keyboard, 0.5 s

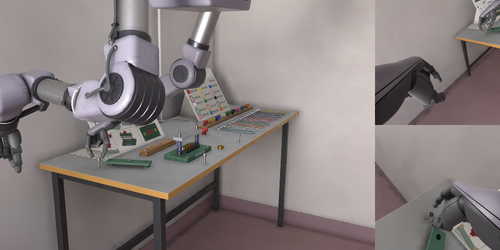R -337 442 1420, -1 100 -9, -98 0 18, 13, tips 15 26 125, 22 66 126, 5 44 74, -11 40 66, -27 38 59. L -425 315 921, 10 99 10, 71 0 -70, 15, tips 15 -25 124, 22 -67 126, 5 -44 74, -11 -40 66, -27 -38 59. Base. Camera 496, 0 23 97, 100 0 0

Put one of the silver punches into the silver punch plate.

R> a1 f7 x1
